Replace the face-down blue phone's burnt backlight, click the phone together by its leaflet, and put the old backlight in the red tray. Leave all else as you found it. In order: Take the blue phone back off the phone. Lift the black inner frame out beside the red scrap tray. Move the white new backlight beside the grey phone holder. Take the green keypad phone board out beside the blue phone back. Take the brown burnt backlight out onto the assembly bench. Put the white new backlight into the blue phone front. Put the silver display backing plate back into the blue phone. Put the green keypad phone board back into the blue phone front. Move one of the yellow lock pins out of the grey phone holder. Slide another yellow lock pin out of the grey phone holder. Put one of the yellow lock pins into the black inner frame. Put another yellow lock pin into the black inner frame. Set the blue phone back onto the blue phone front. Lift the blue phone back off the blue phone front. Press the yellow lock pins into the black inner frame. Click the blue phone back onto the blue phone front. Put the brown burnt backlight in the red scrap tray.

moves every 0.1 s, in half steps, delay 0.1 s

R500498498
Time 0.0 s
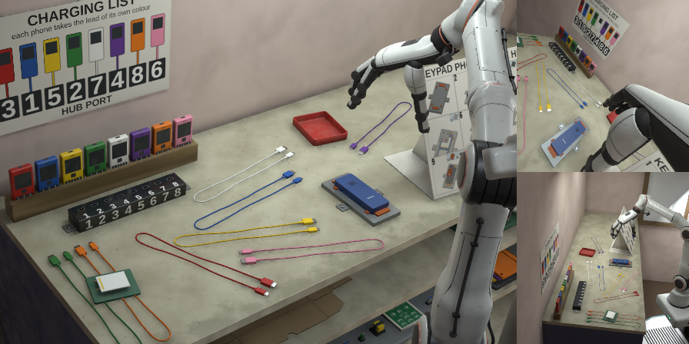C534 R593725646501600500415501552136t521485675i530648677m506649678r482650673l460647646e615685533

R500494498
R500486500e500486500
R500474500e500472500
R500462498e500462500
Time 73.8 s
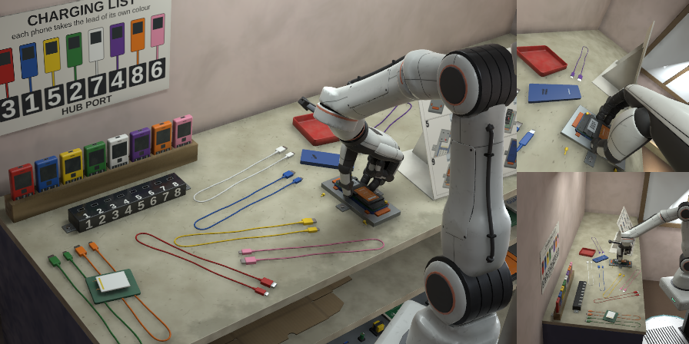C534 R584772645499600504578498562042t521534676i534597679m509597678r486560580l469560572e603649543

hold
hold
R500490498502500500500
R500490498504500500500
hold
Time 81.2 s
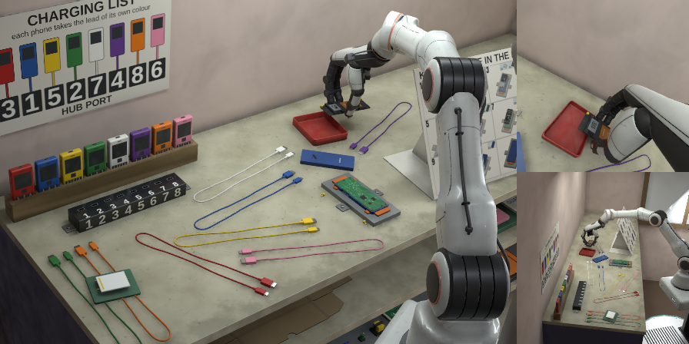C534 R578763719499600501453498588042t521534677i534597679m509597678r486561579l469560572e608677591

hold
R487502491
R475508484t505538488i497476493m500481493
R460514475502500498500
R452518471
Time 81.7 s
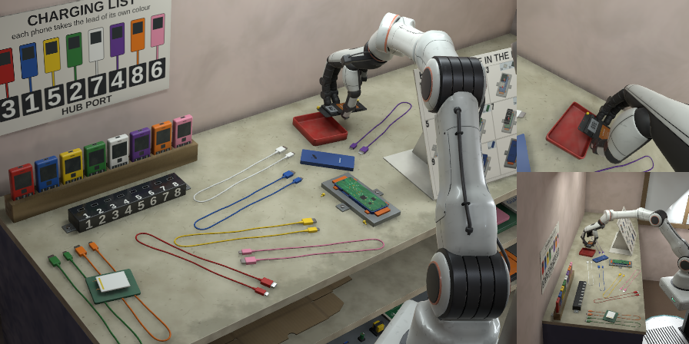C534 R575765718499600501453498588042t521534677i534597679m509597678r486561579l469560572e607677590

R446524470
R454524475
R473522482
R489520491
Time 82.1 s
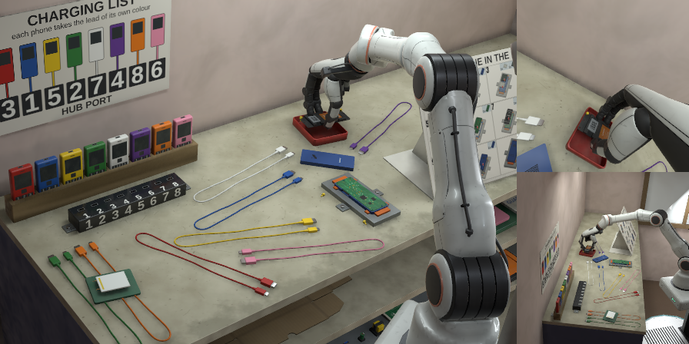C534 R565770713500600502453498588042t521534677i534597679m510597678r486561579l469560572e602674587

R498512496
R500506496
hold
R500504496500500500500
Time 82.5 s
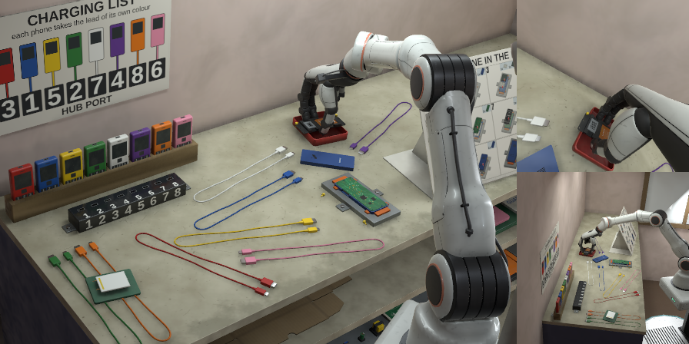C534 R563773712500600503453498588042t521533677i534596678m510597678r486561579l469560572e602674587

hold
hold
R502500496
R502498496
hold
R500498498
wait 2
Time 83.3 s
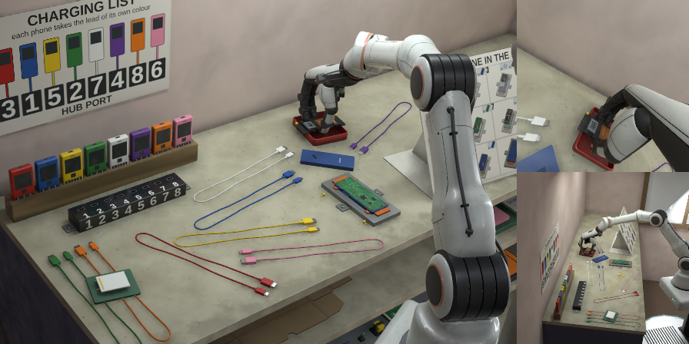C534 R563773712500600502453498588042t521533677i534596678m510597678r486561579l469560572e602674587

hold
R500500498
hold
R502502496
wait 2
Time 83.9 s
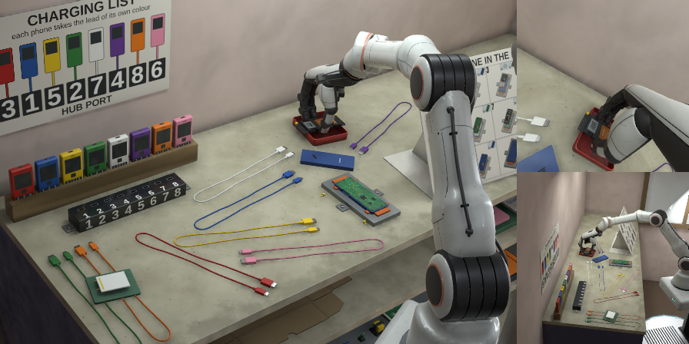C534 R563773712500600503453498588042t521533677i534596678m510597678r486561579l469560572e602674587

hold
Rt502520496i498488497m499491497
Rt500499500i500499500m500499500
Ri500501500m500501500
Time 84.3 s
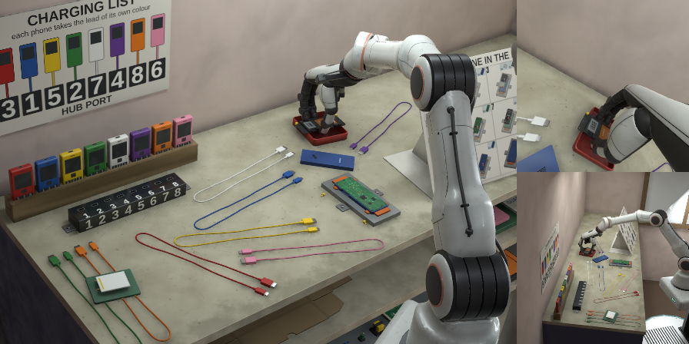C534 R563773712500600503453498588043t521533677i534597679m509597678r486561579l469560572e602674587

Rt500499500i500502500m500502500
Rt500499500i500502500m500502500
R500498498t500498500i500502500m500502500
Rt500495500i500507500m500506500r500498505l501497503
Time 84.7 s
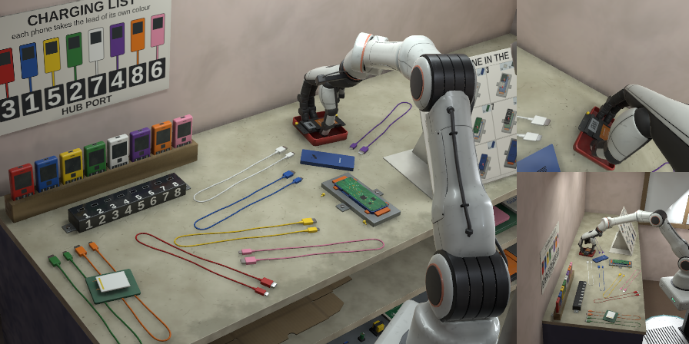C534 R563773711500600502453498588048t521530677i534599679m509599678r486561579l469560572e602675587

Rt500497500l500498504
Rt500499500i499503500r500498510l501497508
Rt500501500r500498507l500499505
Rr499500505
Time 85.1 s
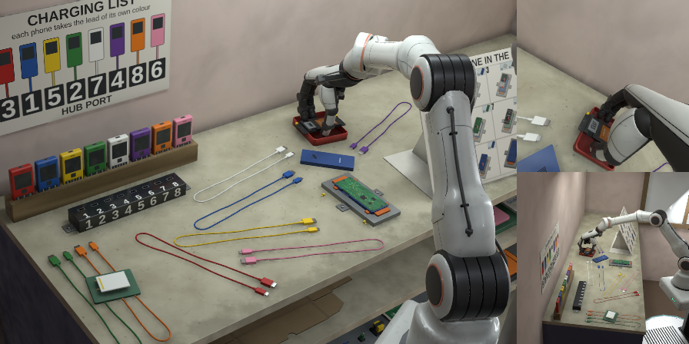C534 R563773712500600502453498588057t521527677i534605679m509605678r486558588l469556579e602675587

Rt500501500r500500503l501500502
Rr500500503l501500502
Rl501500502
Rr500499502l500500502
R504490500l500500502
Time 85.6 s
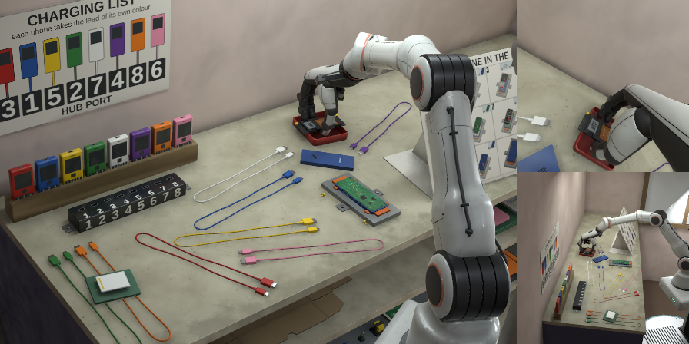C534 R563773712500600502453498588056t521528677i533605679m510605678r486558593l470556582e602675587

R510478501
R525470508l501499501
R543468517
R554470524
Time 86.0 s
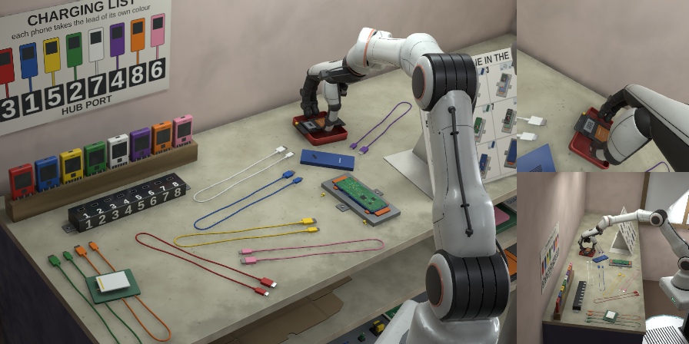C534 R566770713500600503453498588056t521528677i533605679m510605678r486557594l470556584e603674587

R558470526498500502500
R550474520
R539480515
R525488508
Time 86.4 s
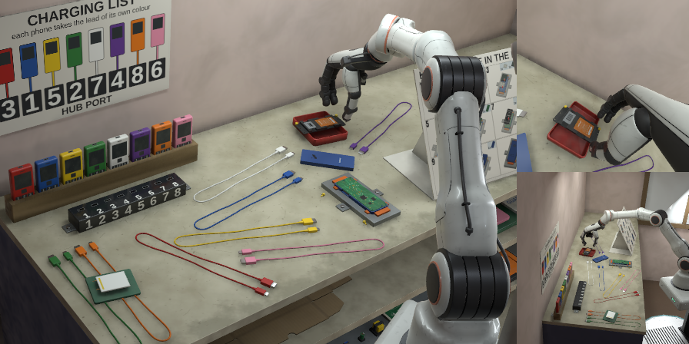C534 R577764718499600502453498588056t521528677i533605679m509605678r486557594l470555584e608676590

hold
hold
hold
hold
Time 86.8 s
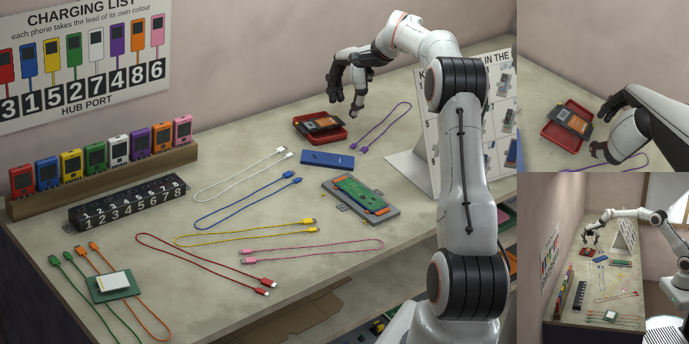C534 R580763720499600501453498588056t521528677i533605679m509605678r486557594l470555584e609677591

hold
hold
R493494486500504500500
R482490471500506500500
R468492452500512500500
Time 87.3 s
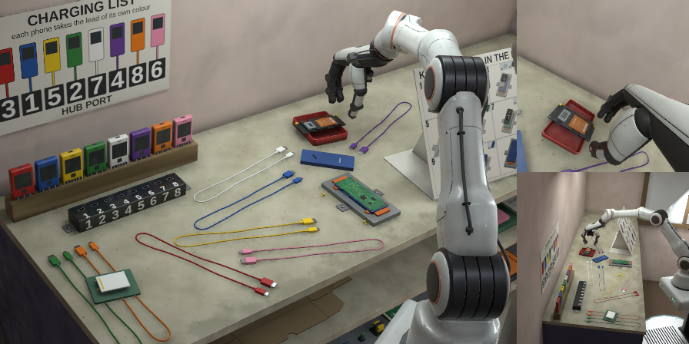C534 R579762718499600501455498589056t521528677i533605679m509605678r486557594l470555584e608676590

R457496439500516500500
R449498428500520498500
R444498420500522498500
R440498416498522498500
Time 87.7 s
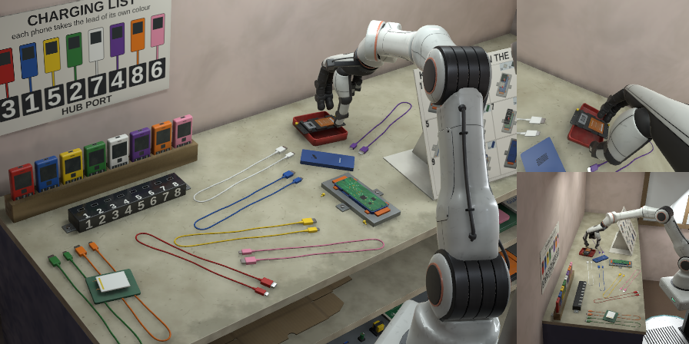C534 R569762705499600502467498594056t521528677i533605679m509605678r486557594l470555584e605666579

R442498418498522498500
R442498418498522498500
R444498418498522498500
R442498418498522498500
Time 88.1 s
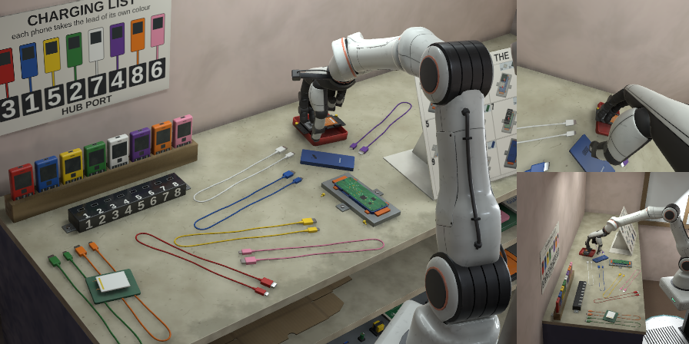C534 R556762687499600503484497599056t521528677i533605679m509605678r486557594l470555584e600658565

R440500418498524498500
R440500414498524498500
R440500414498524498500
R440500414496524498500
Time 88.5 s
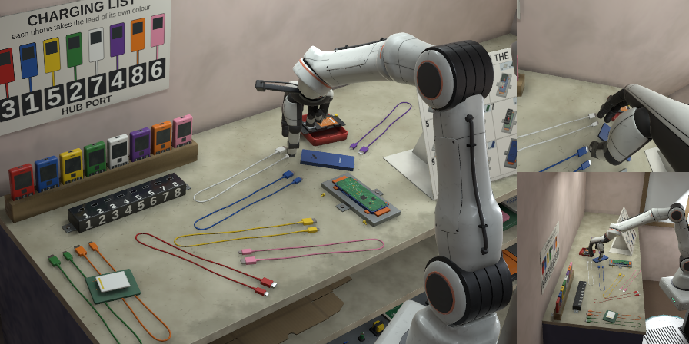C534 R543762669499600503502497600056t521528677i533605679m509605678r486557594l470555584e596654555

R440500416496524498500
R442498418498522498500
R440500416498522498500
R440500416496524498500
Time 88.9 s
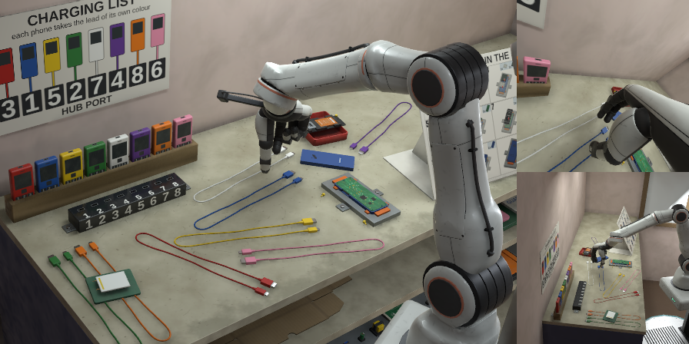C534 R530761651500600503520497598056t521528677i533605679m509605678r486557594l470555584e592652548

R440500416496524498500
R440500416496524498500
R440500414496524498500
R440500416498522498500
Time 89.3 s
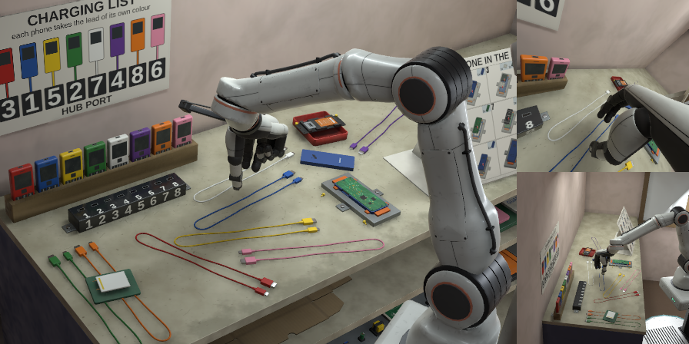C534 R517761632500600503538497592056t521528677i533605679m509605678r486557594l470555584e586653544

R440500418498522500500
R440500418496524500500
R440500416496524498500
R440500416496524498500
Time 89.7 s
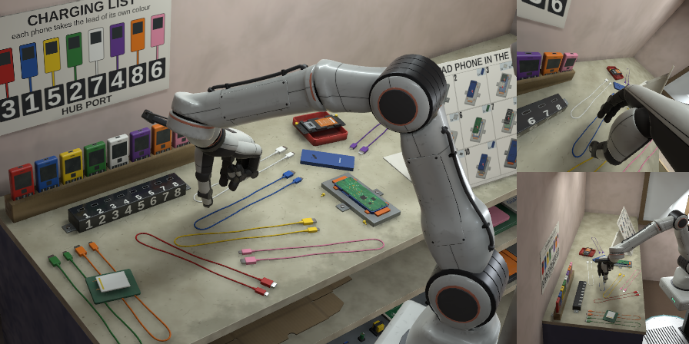C534 R503761614501600503554497584056t521528677i533605679m509605678r486557594l470555584e577656541

R440500416496524500500
R440500414496524500500
R438500414496524500500
R440500418498522500500
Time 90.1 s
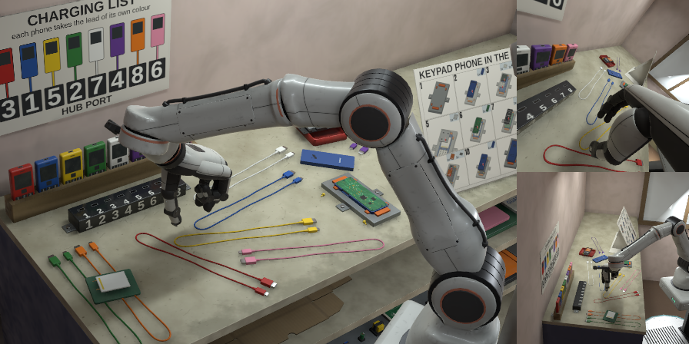C534 R490761595501600503568497573056t521528677i533605679m509605678r486557594l470555584e565662538

R440500418498522500500
R440502416496524500500
R440502416496524500500
R440502416496524500500
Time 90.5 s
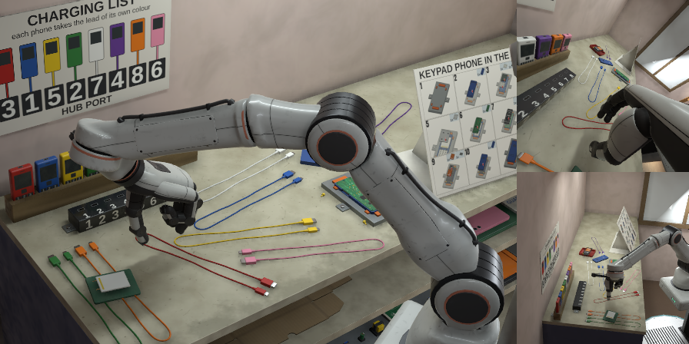C534 R477761578502600503580497559056t521528677i533605679m509605678r486557594l470555584e552672535

R442504420496522500500
R451506431498518502500
R460504443498516502500
R469502458496512502500
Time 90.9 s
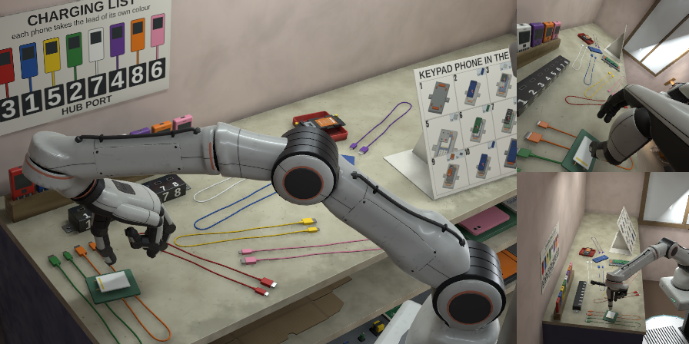C534 R465762561502600502589497546056t521528677i533605679m509605678r486557594l470555584e540686530

R478502472496508502500
R489502483
R496500494498502500500
R500498500
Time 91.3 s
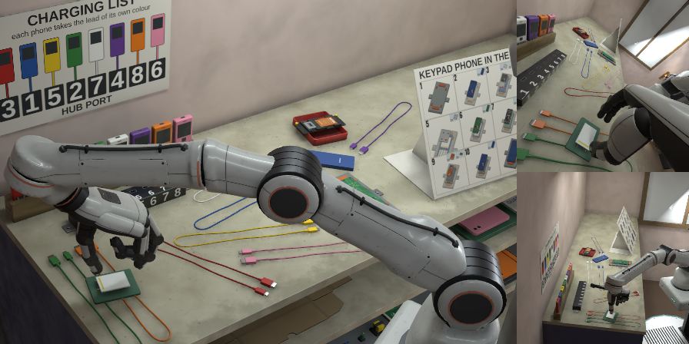C534 R461763555502600501591498541056t521528677i533605679m509605678r486557594l470555584e535694529

hold
hold
hold
R504498502
R506498502
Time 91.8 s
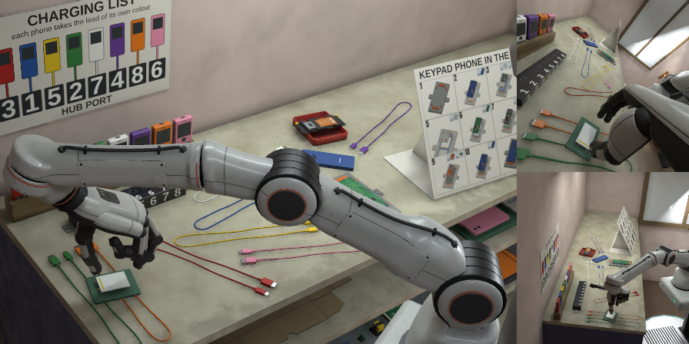C534 R460763556502600501591498541056t521528677i533605679m509605678r486557594l470555584e534696529

R506498502
hold
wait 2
Rt500497501i500505501m499496498
Rt500486502i497518502m498478486
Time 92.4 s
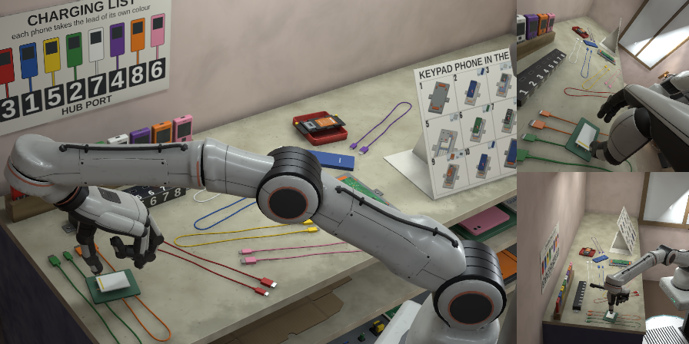C534 R461763556502600501591498541056t521528677i533605679m509605678r486557594l470555584e535695529

Rt500471501i494527501m498465463
Rt500465498i490533497m500464443
Rt501472496i492523496m502482448
Ri495514496m501494474
